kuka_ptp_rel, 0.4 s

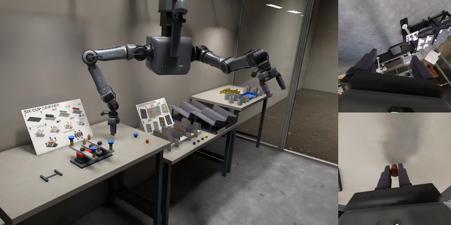R joints -1 89 -82 117 -8 -28 34, 77 -442 900, 0 0 -100, -87 50 0, 22. L joints 78 8 -22 37 -18 -87 21, 807 308 1357, 43 37 -83, -9 93 36, 94. Torso joints 633. Base. Camera 1877 -743 1658, -88 36 -31, 36 93 5

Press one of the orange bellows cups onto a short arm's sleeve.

R: PTP_REL {A1 9.27, A2 9.14, A3 2.09, A4 0.87, A5 -11.46, A6 9.78, A7 4.27}
R: GRIP(20.4)
L: PTP_REL {A1 -0.06, A2 0.04, A3 0.02, A4 0.10, A5 -0.03, A6 -0.05, A7 0.00}
